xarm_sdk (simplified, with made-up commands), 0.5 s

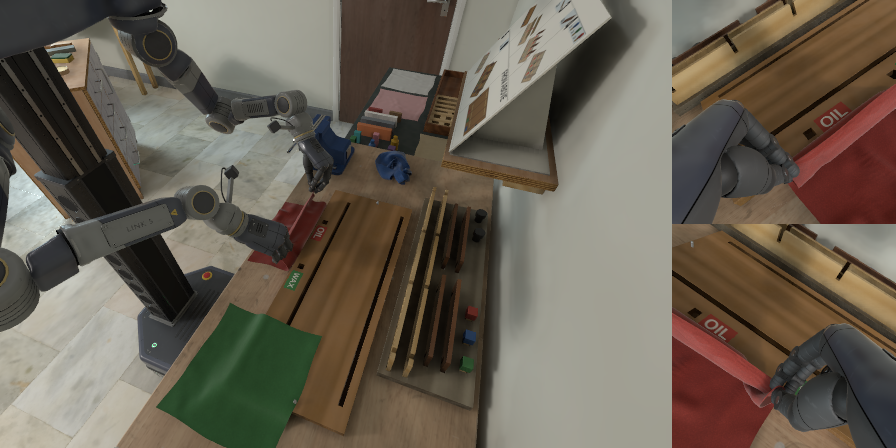R 499 -15 90, -6 28 -96, 98 20 0, 0, tips 15 44 122, 21 56 125, 4 56 125, -13 52 122, -27 54 109. L 498 209 91, -6 -28 -96, -98 21 0, 0, tips 9 -45 124, 19 -44 123, 4 -53 128, -13 -47 122, -28 -49 110. Base. Camera 805 -443 720, -23 64 -74, 94 35 1
right.set_servo_cartesian([498.8, -15.3, 89.7, -179.9, -16.4, 101.7])
right.set_gripper_position(0)
right.move_thumb(14.8, 44.4, 122.1)
right.move_index(21.2, 55.7, 124.9)
right.move_middle(4.4, 56.2, 124.7)
right.move_ring(-12.5, 51.8, 121.7)
right.move_little(-27.1, 53.9, 109.4)
left.set_servo_cartesian([498.3, 209.0, 90.7, -180.0, -16.8, -102.1])
left.set_gripper_position(0)
left.move_thumb(9.0, -45.1, 124.3)
left.move_index(18.8, -44.4, 123.4)
left.move_middle(4.5, -53.0, 128.5)
left.move_ring(-12.6, -46.6, 121.6)
left.move_little(-27.7, -48.7, 109.6)
base.move(0.0, 0.0, 0.0)

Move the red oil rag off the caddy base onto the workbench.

right.set_servo_cartesian([470.0, -19.3, 61.9, -179.8, -14.3, 101.3])
right.move_thumb(16.6, 56.6, 116.4)
right.move_index(20.2, 46.1, 121.2)
right.move_middle(4.6, 51.9, 122.7)
right.move_ring(-12.5, 52.5, 121.7)
right.move_little(-27.0, 53.9, 109.4)
left.set_servo_cartesian([468.2, 206.7, 63.4, -179.9, -14.8, -101.7])
left.move_thumb(17.6, -67.5, 115.7)
left.move_index(19.3, -36.7, 120.0)
left.move_middle(5.0, -41.6, 122.5)
base.move(0.1, 0.0, 0.0)
